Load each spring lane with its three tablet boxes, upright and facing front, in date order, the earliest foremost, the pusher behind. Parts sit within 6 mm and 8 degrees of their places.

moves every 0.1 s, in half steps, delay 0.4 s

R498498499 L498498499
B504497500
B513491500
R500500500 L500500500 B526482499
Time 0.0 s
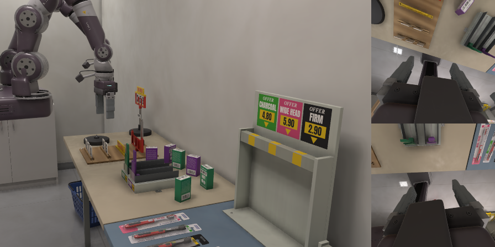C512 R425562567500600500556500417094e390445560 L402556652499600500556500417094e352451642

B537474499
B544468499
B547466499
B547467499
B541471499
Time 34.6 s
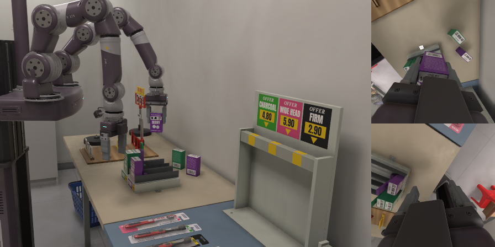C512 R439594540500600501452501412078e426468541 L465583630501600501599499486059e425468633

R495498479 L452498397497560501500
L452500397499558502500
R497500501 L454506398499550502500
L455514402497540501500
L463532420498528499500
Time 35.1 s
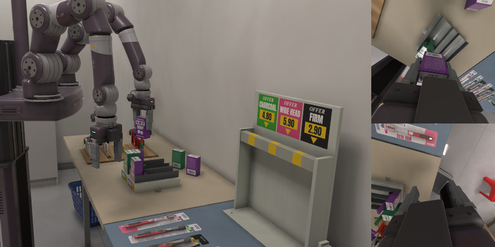C512 R438594520500600501437501423078e423468525 L453583603500600501578500437059e419466616

L472552443498516499500
L488566470
L500570494497502501500
L511554506
L514530509
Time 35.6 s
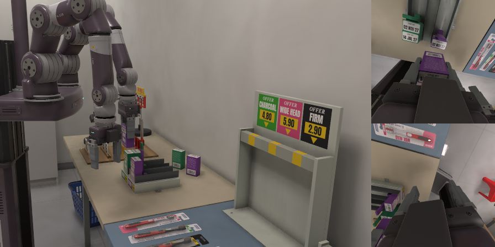C512 R437594519500600501437501423078e424468525 L442586578500600501546501411059e413470600

L508510507
hold
hold
hold
L499498502
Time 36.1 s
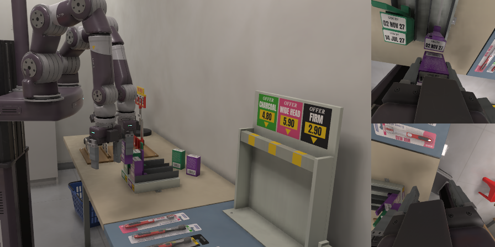C512 R438594519500600501437501423078e424468525 L443601575500600500544500410059e419481595

hold
hold
R499498504 L499498504
hold
R497498503
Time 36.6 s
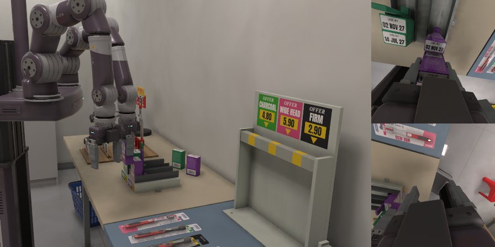C512 R437594519500600501437501423078e424468525 L443601575500600500544500410059e419482595

hold
hold
L499516504
L502532505
L513534511
L526526516
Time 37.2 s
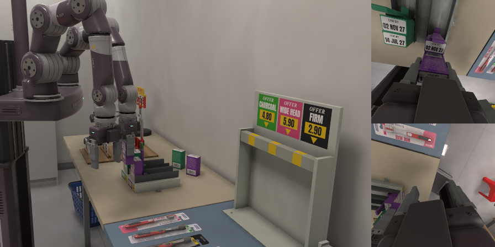C512 R437594520500600501437501423078e424468525 L443601575500600500544500410059e419482595

L540514523
L548508526
L534514519
L514526509
L499536502
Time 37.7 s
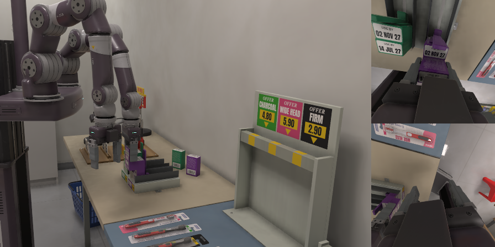C512 R437594519500600501437501423078e424468525 L447608578499600500543500410059e423488596

L492542499501500498500
L488538498
L491530497
L492520497
L494512500
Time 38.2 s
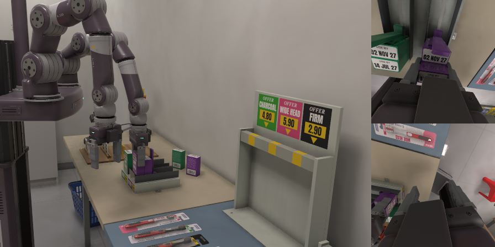C512 R437594519500600501437501423078e424468525 L453615580500600500543500410059e427494598

L497504501
hold
hold
L497504501500500500520
L497502501
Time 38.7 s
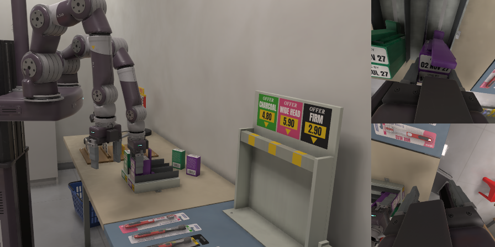C512 R437594520500600501437501423078e424468525 L452621580500600500543500410059e428500596

L497496501
L497488501
L497472503
L497450503
L498422506
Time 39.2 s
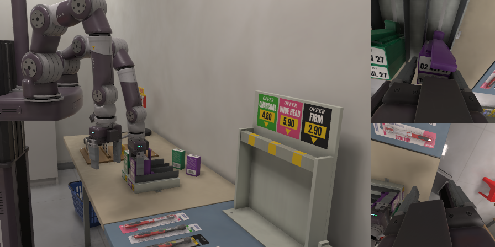C512 R438594519500600501437501423078e424469525 L452621579500600500543500410079e428500596

L499402515500504500500
L500402540500516500500
L498416570500532500500
L500444594502554501500
L501470609502574501500
